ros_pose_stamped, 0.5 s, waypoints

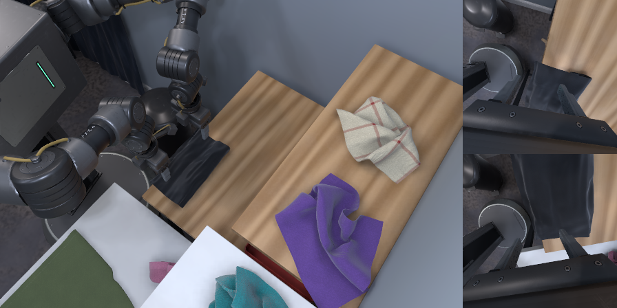R 426 48 858, 0 0 -100, 98 -19 0, 75. L 461 218 857, 0 0 -100, 98 -20 0, 75. Base. Camera 858 -269 1842, -23 41 -88, 90 44 -3
right_pose: {position: {x: 0.4265, y: 0.0478, z: 0.8576}, orientation: {x: 0.771, y: 0.637, z: 0.002, w: 0.000}}
right_gripper: {position: 0.0751}
left_pose: {position: {x: 0.4605, y: 0.2183, z: 0.8572}, orientation: {x: -0.773, y: -0.634, z: 0.002, w: 0.000}}
left_gripper: {position: 0.0750}
base: {forward: 0.0000, left: 0.0000, turn_left: 0.000}

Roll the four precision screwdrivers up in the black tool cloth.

right_pose: {position: {x: 0.4658, y: 0.0404, z: 0.8736}, orientation: {x: 0.771, y: 0.637, z: 0.001, w: -0.001}}
right_gripper: {position: 0.0759}
left_pose: {position: {x: 0.5007, y: 0.2091, z: 0.8752}, orientation: {x: -0.773, y: -0.634, z: -0.003, w: 0.001}}
left_gripper: {position: 0.0758}
base: {forward: -0.0001, left: 0.0000, turn_left: 0.001}
